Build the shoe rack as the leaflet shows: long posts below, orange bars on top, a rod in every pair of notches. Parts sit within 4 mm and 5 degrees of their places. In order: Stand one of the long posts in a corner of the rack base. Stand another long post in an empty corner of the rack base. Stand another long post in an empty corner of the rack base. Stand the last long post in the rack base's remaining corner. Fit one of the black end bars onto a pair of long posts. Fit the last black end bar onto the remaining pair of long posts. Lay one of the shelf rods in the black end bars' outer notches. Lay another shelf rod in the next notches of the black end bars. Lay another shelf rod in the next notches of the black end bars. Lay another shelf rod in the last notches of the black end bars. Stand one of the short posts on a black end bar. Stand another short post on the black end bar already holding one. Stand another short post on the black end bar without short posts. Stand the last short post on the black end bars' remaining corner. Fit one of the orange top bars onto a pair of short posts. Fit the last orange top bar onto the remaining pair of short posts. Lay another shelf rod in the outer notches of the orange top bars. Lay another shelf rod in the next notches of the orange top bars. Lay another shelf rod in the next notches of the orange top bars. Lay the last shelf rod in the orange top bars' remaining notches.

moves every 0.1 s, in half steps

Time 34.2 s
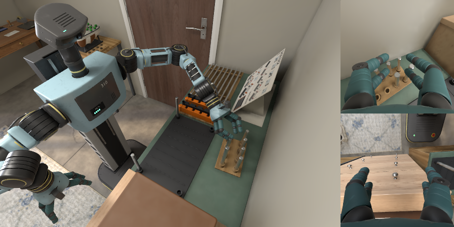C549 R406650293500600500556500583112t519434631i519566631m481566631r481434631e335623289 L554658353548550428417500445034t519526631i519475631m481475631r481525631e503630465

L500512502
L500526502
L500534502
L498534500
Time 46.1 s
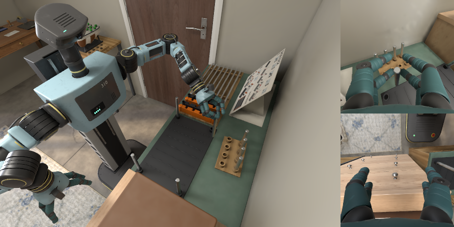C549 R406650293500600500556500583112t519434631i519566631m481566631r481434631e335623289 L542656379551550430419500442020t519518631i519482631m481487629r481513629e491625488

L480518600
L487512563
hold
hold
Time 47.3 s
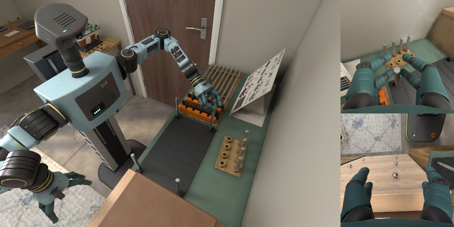C549 R406650293500600500556500583112t519434631i519566631m481566631r481434631e335623289 L543658392551550430419500441020t519518631i519482631m481487629r481513629e481622498

L517506517
L511508509
L504514504500500500500
L500518502
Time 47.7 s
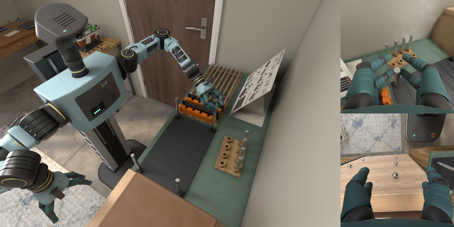C549 R406650293500600500556500583112t519434631i519566631m481566631r481434631e335623289 L545660394551549430419500441020t519518631i519482631m481487629r481513629e480622499

L498524502
L496528502
L496530500
L498528500
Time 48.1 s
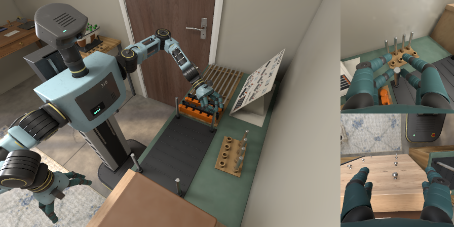C549 R406650293500600500556500583112t519434631i519566631m481566631r481434631e335623289 L545665394551549430419500441020t519518631i519482631m481487629r481513629e481623498

L498522500
L498514502
hold
hold
hold
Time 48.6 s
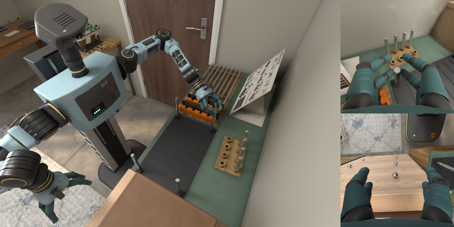C549 R406650293500600500556500583112t519434631i519566631m481566631r481434631e335623289 L545667394551549430419500441020t519518631i519482631m481487629r481513629e481623498

L500500500
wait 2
Lm500508497r500492497
Lm500499500r500500501
Lt500502500i500498500m500498500r500502500
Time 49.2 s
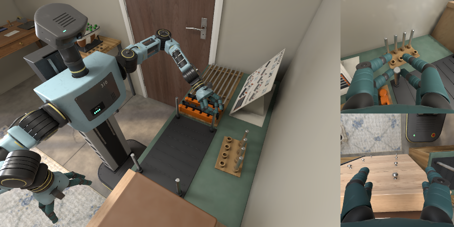C549 R406650293500600500556500583112t519434631i519566631m481566631r481434631e335623289 L545667394551549430419500441020t519518631i519482631m481486629r481514629e481623498

Lt500505500i500496500m500496500r500504500
hold
hold
Lm500497501r500503501
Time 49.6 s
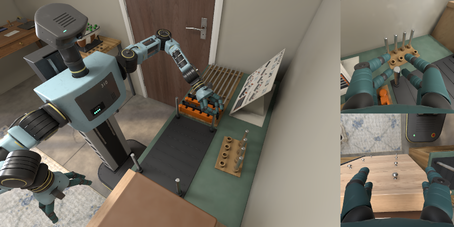C549 R406650293500600500556500583112t519434631i519566631m481566631r481434631e335623289 L545667394551549430419500441028t519522631i519478631m481482629r481517629e481623498

Lm500497502r500504501
L498486502m500496502
L498460502r500503501
L497438508504498504500r500502501
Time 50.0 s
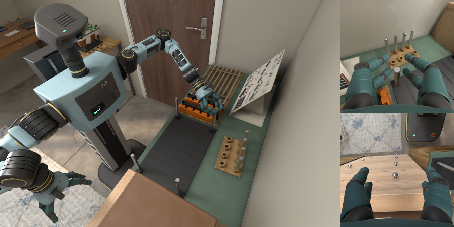C549 R406650293500600500556500583112t519434631i519566631m481566631r481434631e335623289 L545665394551549430419500441028t519523631i519478631m481479631r481521630e481623498

L495426518511494513500r500502501
L492440531520490521500m500499500
L487466541526488528500
L487496545529488532500
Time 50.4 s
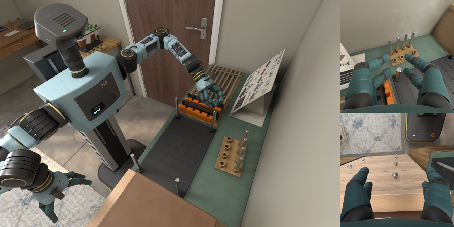C549 R406650293500600500556500583112t519434631i519566631m481566631r481434631e335623289 L544656397550558435422498438028t519523631i519478631m481478631r481522631e480621499

L488516549531486534500
L488528549531486534500
L488536549531484532500
L488538549531484532500
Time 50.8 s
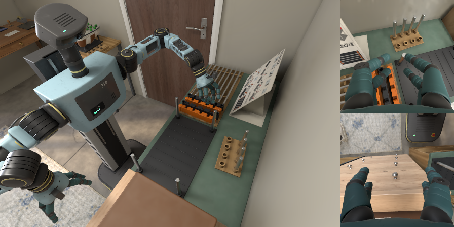C549 R406650293500600500556500583112t519434631i519566631m481566631r481434631e335623289 L542660406541578452428495430028t519523631i519478631m481478631r481522631e481621498

L490540551531484534500
L490540549531484534500
L490540549533484534500
L490540549533484534500
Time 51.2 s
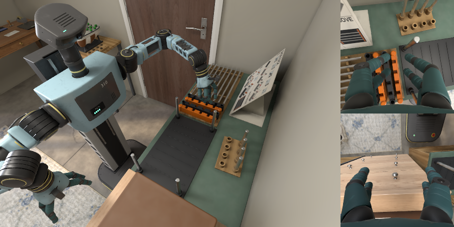C549 R406650293500600500556500583112t519434631i519566631m481566631r481434631e335623289 L540666415528591470436494423029t519523631i519478631m481478631r481522631e484622496

L490542551533484534500
L490544551531484534500
L490548551533484534500e526506474
L489558545528486530500e524508476
